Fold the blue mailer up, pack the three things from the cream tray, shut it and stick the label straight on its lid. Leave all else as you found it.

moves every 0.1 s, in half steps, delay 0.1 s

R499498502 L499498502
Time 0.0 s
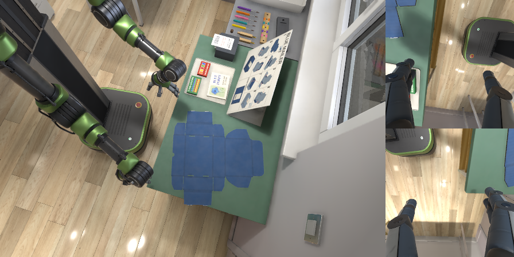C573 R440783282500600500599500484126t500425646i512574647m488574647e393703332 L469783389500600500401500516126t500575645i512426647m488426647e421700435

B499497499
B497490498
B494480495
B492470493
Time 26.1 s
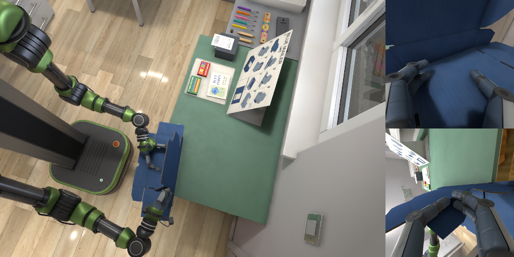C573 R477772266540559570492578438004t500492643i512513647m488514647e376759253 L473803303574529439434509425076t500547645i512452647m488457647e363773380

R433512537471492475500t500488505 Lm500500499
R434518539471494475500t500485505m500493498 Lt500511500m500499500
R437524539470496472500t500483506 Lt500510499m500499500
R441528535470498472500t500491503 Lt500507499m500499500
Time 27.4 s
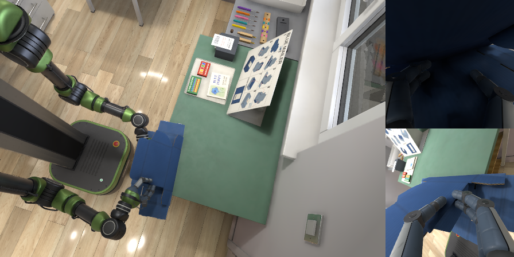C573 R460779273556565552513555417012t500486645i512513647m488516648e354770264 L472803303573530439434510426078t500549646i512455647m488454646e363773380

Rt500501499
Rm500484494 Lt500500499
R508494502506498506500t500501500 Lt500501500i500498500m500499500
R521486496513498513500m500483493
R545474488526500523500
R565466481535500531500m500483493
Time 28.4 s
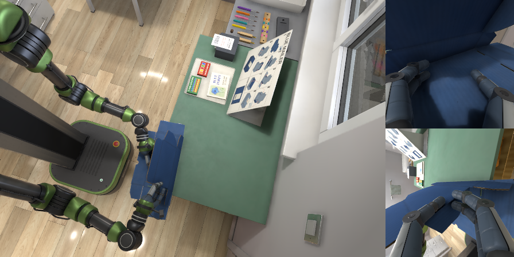C573 R476773268540560569494577437010t500483646i512513647m488508644e374760254 L472804303573530439434510426079t500550645i512453647m488454646e363773380

R601514461555530545500t500506498m500492497
R594534461555536548500t500500499i500504500m500499500
R584556462554540547500t500489499i500513500m500511502
R575572461552540546500t500478501i500520500m500521504
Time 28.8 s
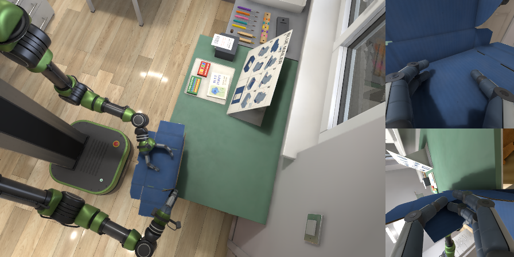C573 R489775263538549578469587461005t500487645i512515647m488502642e384753249 L472804303573530439434510426079t500550645i512453647m488454646e363773380

R562578451544542536500t500473501i500524500m500533504
R548576436529542525500i500518500m500529503
R529560414509544505500m500521501
R511540394488546488500
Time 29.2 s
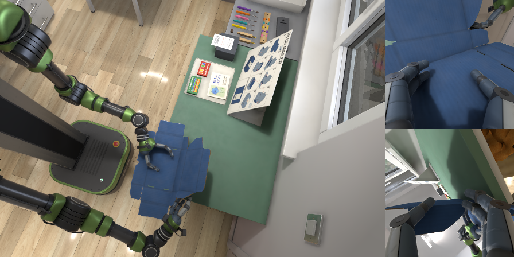C573 R499787255547539579448585489059t500460646i512538647m488534647e393743244 L472804303573530439434510426079t500550645i512453647m488454646e363773380

R495524382471544475500
R486514377460542466500
R477510392449530460500
R469508416443514456500
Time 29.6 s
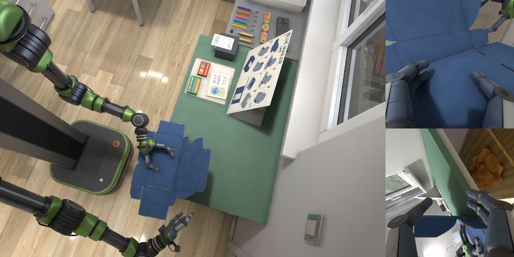C573 R499791237568541560457589488065t500458646i512540647m488541646e387747241 L472804303573530439434510426079t500550646i512453647m488454646e363773380

R460508450432490449500
R452508478423470446500
R447508498412456444500
R445508506406448443500
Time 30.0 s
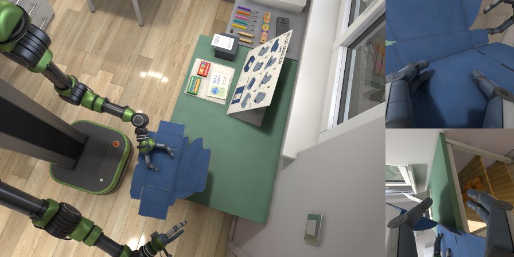C573 R493793228577541548488585448066t500458646i512540647m488541646e384748237 L472804303573530439434510426079t500550646i512453647m488454646e363773380

R444508511401444440500
R442508511398440440500
R442508511398440440500
R441508513400440441500
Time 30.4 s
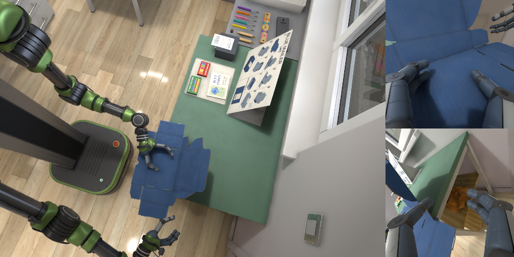C573 R485794229577542549525550417066t500458646i512540647m488541646e383748235 L472804303573530439434510426079t500550646i512453647m488454646e363773380

R443506512405444444500
R446506512412448449500
R454504510427458458500
R464504509444468468500
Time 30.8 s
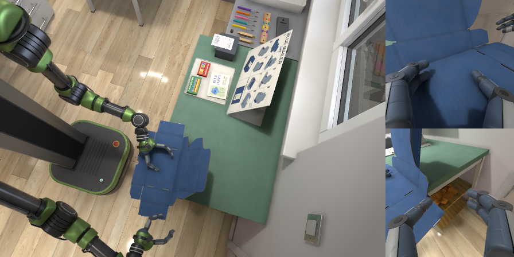C573 R476795231575544549557494418066t500458646i512540647m488541646e377753239 L472804303573530439434510426079t500550646i512453647m488454646e363773380

R477502507464480478500
R488502504
hold
hold
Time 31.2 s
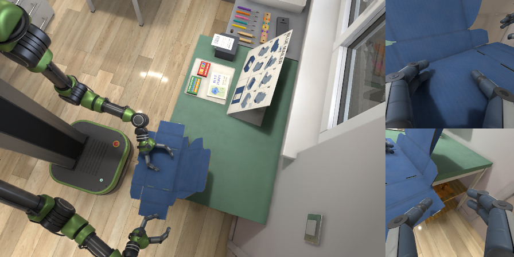C573 R472796231575545549564471429066t500458646i512540647m488541646e373757243 L472804303573530439434510426079t500550646i512453647m488454646e363773380

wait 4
R502500501
hold
hold
hold
R512500512500498500500
R522502525500494500500
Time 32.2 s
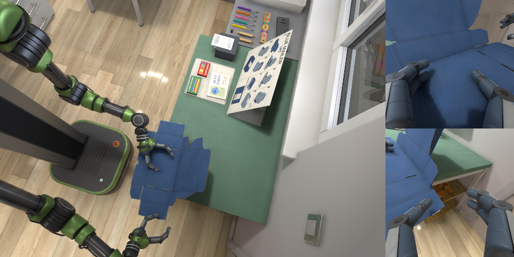C573 R473796231575545549564471429066t500458646i512540647m488541646e373757243 L472804303573530439434510426079t500550646i512453647m488454646e363773380

R543504549499488502500
R557506572499484502500
R563508592499484502500
R559510604500486500500t500504500i500496500m500496501
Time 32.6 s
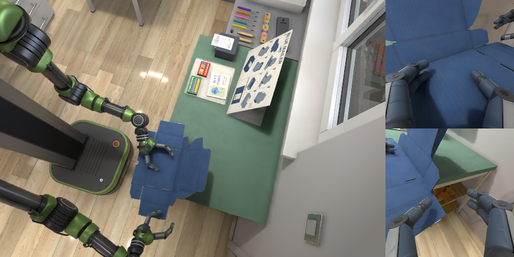C573 R478797237572545553567471432066t500458646i512540647m488541646e378755243 L472804303573530439434510426079t500550646i512453647m488454646e363773380

R546508612t500511500i500490500m500489501
R534508614t500507499i500495499m500495500
R520506606500498500500t500502500i500498500
R507506593497498501500t500503499i500498499m500497499
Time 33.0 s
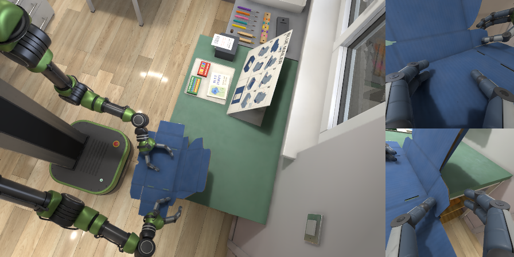C573 R486798256569545557571471436051t500466646i512534647m488534647e383754250 L472804303573530439434510426079t500550646i512453647m488454646e363773380

R494504571496498500500t500513497i500490498m500489498
R484502553494496499500t500503500i500497500m500497500
R475502537492496498500t500506499i500495500m500495500
R474500527492496498500t500496501i500501501m500502501
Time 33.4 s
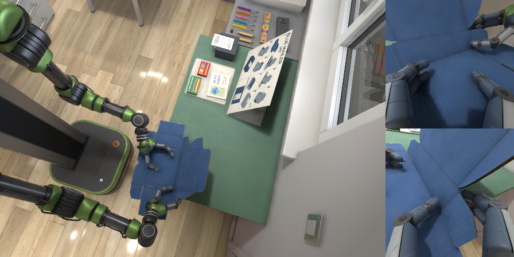C573 R486799267568546557572469438040t500472644i512530646m488528646e380758256 L472804303573529439434510426079t500550646i512453647m488454646e363773380

R474500519492496498500
R476500516492496498500t500495501i500502500m500504500
R480500514492496498500i500501500m500503500
R484500511492496498500i500501500m500503500
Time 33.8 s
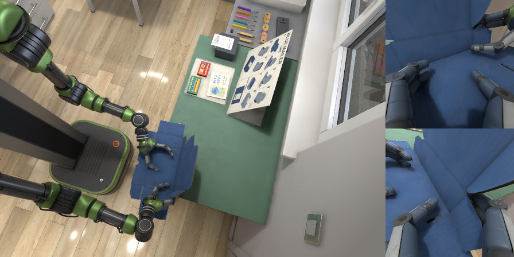C573 R482799270568548556573466441046t500469645i512532647m488531646e376761258 L472804303573530439434510426079t500550646i512453647m488454646e363773380

R488500509
R490502505i500499500
R493508503i500498500
R495514501498500499500i500497500
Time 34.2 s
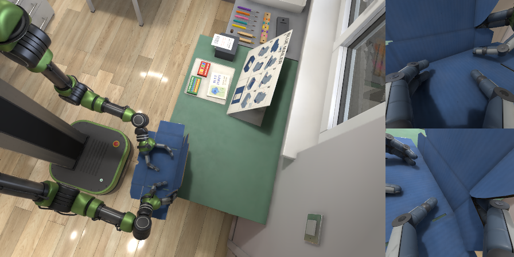C573 R480799271567549555574463443049t500467645i512534647m488533646e374762259 L472804303573530439434510426079t500550646i512453647m488454646e363773380

R497524501
R496534502i500497500m500499500
R496536502i500497500m500497500
R498536503501500503500i500499500
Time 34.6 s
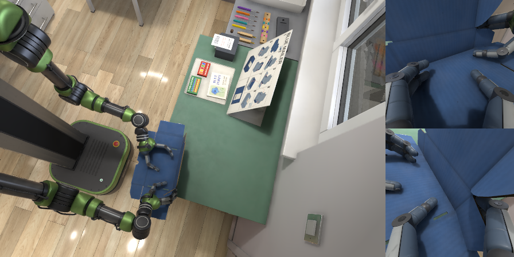C573 R480801271568548555573462444049t500468645i512532647m488536646e374762259 L472804303573529439434510426079t500550646i512453647m488454646e363773380

R499536502m500494501
Rt500496501
Rt500494502m500494501
Rt500493502m500495500
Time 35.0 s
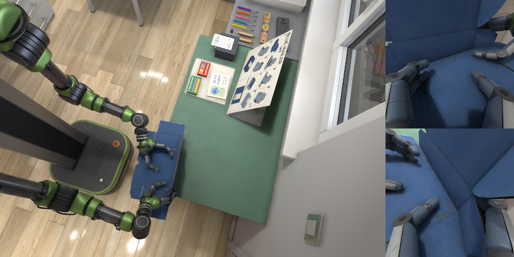C573 R479802272567548556574463443044t500472644i512532647m488533647e374761259 L472804303573529439434510426079t500549646i512453647m488454646e363773380

R501532498t500492503
Rt500491503
Rt500490503 L501510503
Rt500488502 L501502503
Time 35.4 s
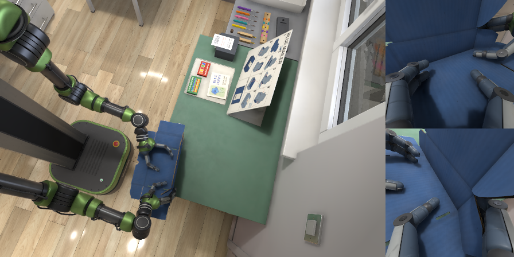C573 R479802272567548557574464443042t500472645i512532647m488530647e375761259 L472804303573529439434510426079t500549646i512453647m488454646e363773380

Rt500487502m500499499 L497492501
Rt500486502 L483480501
Rt500486502m500500499 L465470500501500503500t500498500i500504500m500507500
Rt500485502m500501500 L434474497500500504500t500488499i500511499m500515499
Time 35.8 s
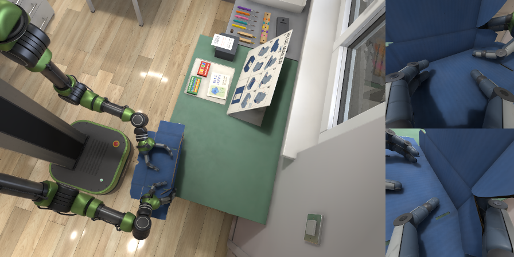C573 R479802272567548557574464443042t500471645i512532647m488530646e375761259 L471803303573530439434510426080t500550646i512453647m488453646e362773380

Rt500484502 L404484496500500507500t500478498i500519498m500522498
Rt500483502m500501500 L382494494499500509500t500495500i500504500m500504500
Rt500483502m500501500 L370498494499498509500t500494501i500507501m500505501
Rt500482502m500501500 L365504495499498509500t500491501i500511501m500509501
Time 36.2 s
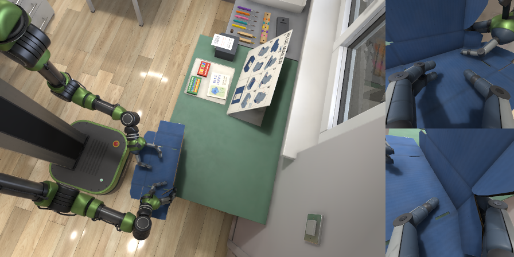C573 R479802272567548557574464443043t500471645i512532647m488531646e375761259 L458799303572533439434508426049t500534645i512467646m488470645e352773385

Rt500481502m500501500 L366510498499498509500t500488500i500512500
L376526500499500509500t500488500i500513500m500512500
Rt500480502 L391546499499500509500t500487500i500513500m500512500
Rm500501501 L420574496499500509500t500491500i500506500m500502500
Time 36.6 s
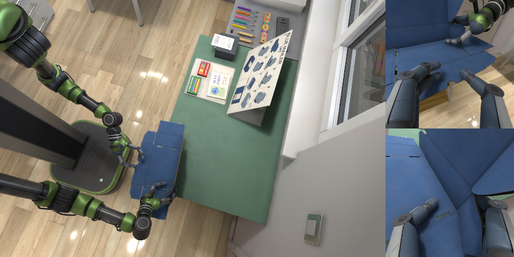C573 R479802271567547557574464443044t500470645i512532647m488532646e375761258 L435801302571536440434505425029t500524646i512478647m488479647e337767400

Rt500479502 L450596490499500509500t500487495i500510497m500510497
Rt500478502 L484600483499498509500t500496500i500504500m500504500
Rm500499500 L512586477t500494498i500506499m500505499
Rt500477502 L536556472500500504500t500487495i500510496m500510496
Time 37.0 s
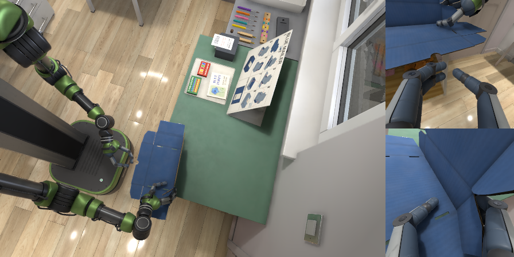C573 R479802271567547557574464443045t500470645i512532647m488533647e375761258 L427813301570539440435502424009t500513643i512487646m488487645e338767403

R499534502 L550526472500500504500t500499500i500502500m500501500
Rt500476502m500499500 L552500476t500494498i500506498m500506498
Rm500499500 L547482480t500508504i500494503m500495503
Rt500476501 L532464486
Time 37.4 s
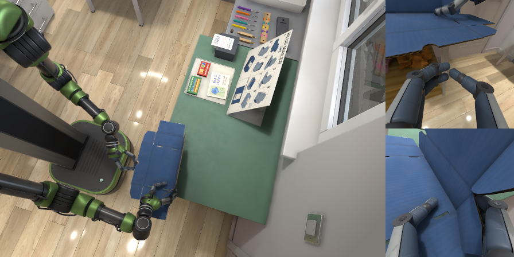C573 R480801271567547557574464443046t500469646i512532647m488533647e375761258 L433819296569540440435500424000t500507642i512492645m488492644e345770396

L515452490502500504500t500507503
Rt500476501m500499500 L504442493504500505500
L503438495506500506500
L508436495506500506500
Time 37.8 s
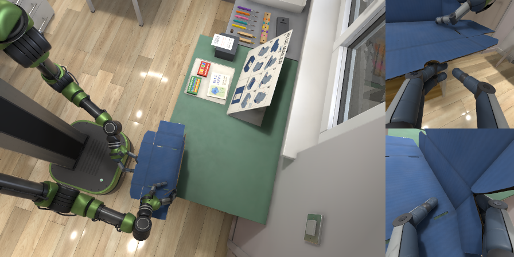C573 R480801271567547557574464443046t500468646i512532647m488532647e375761258 L435812295569542441435499424009t500514645i512487647m488488646e345770396

Rt500475500m500499499 L515438495506500506500
L522444495506500506500
L529450494508500507500
L537456492508500507500
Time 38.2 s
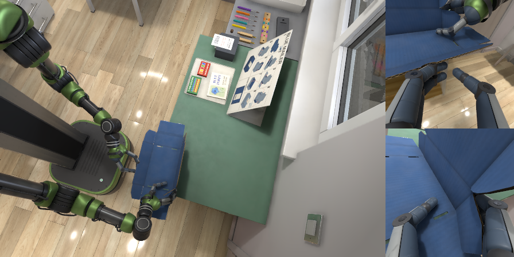C573 R480801271567547557574464443047t500468645i512532647m488531646e375761258 L437803294567546442435499424009t500514645i512488647m488488647e346771395

Rt500475500 L543462491508500507500
L548470490506500506500
L552474487506500506500
Rt500474501 L555478487506500506500i500497501
